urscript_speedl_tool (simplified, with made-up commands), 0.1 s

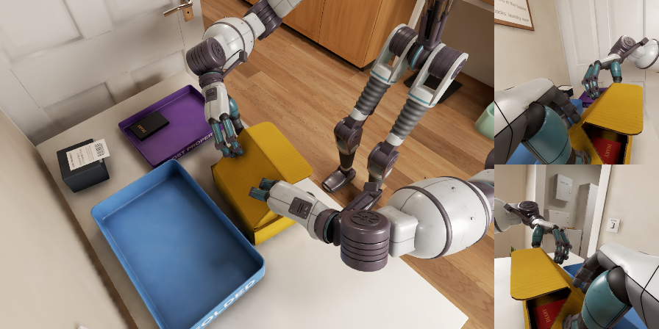R -49 680 564, 40 82 -41, -20 -36 -91, 51, tips 22 22 153, 30 94 155, 6 93 155. L 49 680 396, -18 83 53, 89 37 -27, 51, tips 22 -22 153, 30 -94 154, 5 -94 154. Base. Camera 834, -3 81 59, 100 4 0

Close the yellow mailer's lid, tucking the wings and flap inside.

right: speedl(in_tool([-0.001, -0.038, 0.051, 0.15, -0.02, -0.03]), a=5)
right: rq_move(150)
right: set_thumb([0.000, 0.000, 0.000])
right: set_index([0.000, 0.000, 0.000])
right: set_middle([0.000, 0.000, 0.000])
left: speedl(in_tool([-0.001, 0.038, 0.052, -0.17, -0.01, 0.02]), a=5)
left: rq_move(151)
left: set_thumb([0.000, 0.000, 0.000])
left: set_index([0.000, 0.000, 0.000])
left: set_middle([0.000, 0.000, 0.000])
set_base([0.000, 0.000, 0.00])
